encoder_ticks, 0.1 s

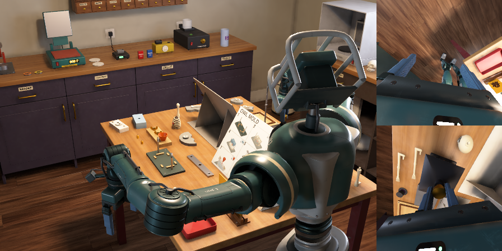R joints 82 75 -80 62 -94 91 -21, 439 -610 205, 0 -1 -100, -15 99 -1, 29. L joints -19 105 20 109 103 -86 38, 379 426 266, 0 0 -100, 26 -97 0, 110. Torso joints 502. Base. Camera -427 1039 1053, 60 -67 -44, -75 -66 -1
2983,2896,1141,2755,979,3089,1808,29,1829,3241,2277,3285,3224,1074,2484,110,502,0,0,2048

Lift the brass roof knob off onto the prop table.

2980,2893,1147,2753,974,3093,1518,0,1829,3241,2277,3285,3225,1074,2484,110,502,0,0,2048
